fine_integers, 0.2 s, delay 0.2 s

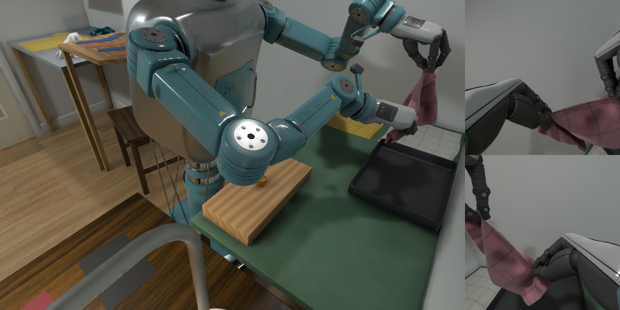R 594 84 194, 27 73 -62, 96 -23 13, 0, tips 15 41 125, 24 47 125, 3 48 126. L 606 183 316, 50 25 -83, -85 34 -41, 0, tips 14 -37 125, 21 -49 125, 5 -49 125. Base. Camera 554 -647 552, -43 67 -60, 84 54 -1
59444,8426,19436,-19110,-16049,-10391,0,1461,4120,12460,2441,4739,12480,277,4830,12634,60638,18336,31581,-15275,20469,-1394,0,1350,-3724,12519,2127,-4874,12513,506,-4865,12496,0,0,0

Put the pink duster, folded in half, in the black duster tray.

59522,8549,19307,-18998,-15898,-10505,0,1767,6285,11549,1903,3542,11913,494,4033,12188,60689,18287,31657,-15252,20458,-1388,0,1733,-6116,11577,1918,-3336,11851,503,-4188,12154,11,1,-1
